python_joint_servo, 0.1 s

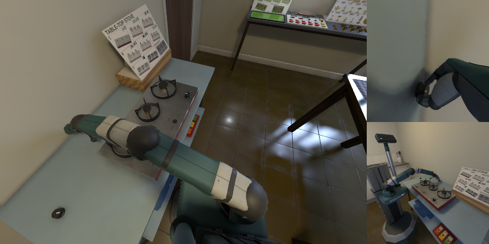R joints -74 65 49 14 -53, 298 791 28, 57 26 -78, -41 91 0, 15, tips 15 25 124, 15 67 125, 6 44 69. Torso joints 479. Base. Camera 9 184 658, 54 8 -84, 14 -99 0
arm.servo_j([-1.300, 1.136, 0.860, 0.240, -0.933])
arm.gripper.move(0.015)
arm.move_thumb(0.015, 0.025, 0.124)
arm.move_index(0.015, 0.067, 0.125)
arm.move_middle(0.006, 0.044, 0.069)
torso.move(0.479)
base.move(0.000, 0.000, 0.000)

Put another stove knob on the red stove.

arm.servo_j([-1.275, 1.016, 1.015, 0.207, -0.935])
arm.gripper.move(0.000)
arm.move_thumb(0.016, 0.034, 0.122)
arm.move_index(0.016, 0.059, 0.123)
arm.move_middle(0.006, 0.044, 0.067)
